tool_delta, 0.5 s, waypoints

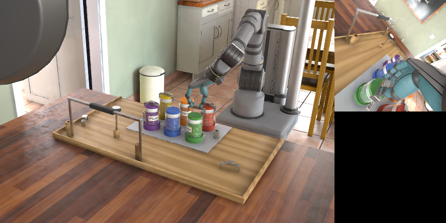R 112 545 1240, 0 100 0, -91 0 42, 18, tips 13 24 104, 20 55 105, 5 55 105. Base. Camera 705, 1 42 91, 100 -2 0

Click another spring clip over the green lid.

R492508508500500512486t501515495i499493498m500493498 B500500500
